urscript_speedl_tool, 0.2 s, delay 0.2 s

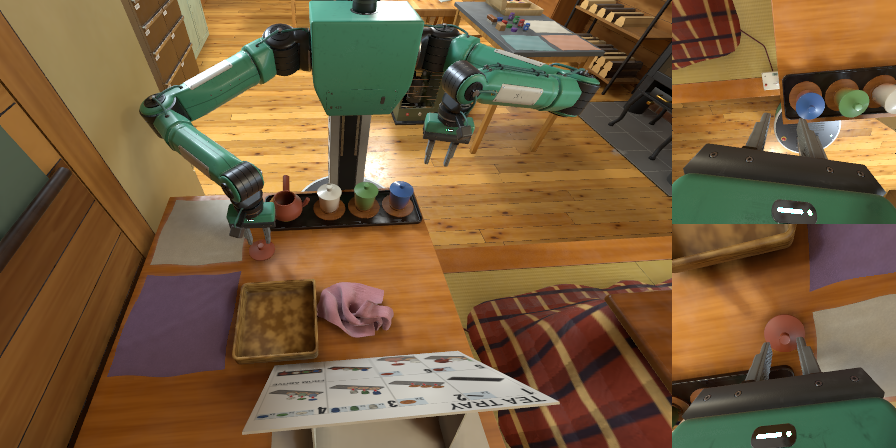R -196 664 507, 0 100 1, -100 0 -8, 37. L 284 506 663, 0 100 1, -98 0 18, 40. Base. Camera 725, 2 76 65, 100 -2 0

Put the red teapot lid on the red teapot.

speedl(in_tool([0.000, 0.002, 0.021, 0.00, -0.01, 0.00]), a=5) # right
rq_move(178) # right
speedl(in_tool([0.000, 0.000, 0.000, 0.00, 0.00, 0.00]), a=5) # left
rq_move(161) # left
set_base([0.000, 0.000, 0.00])
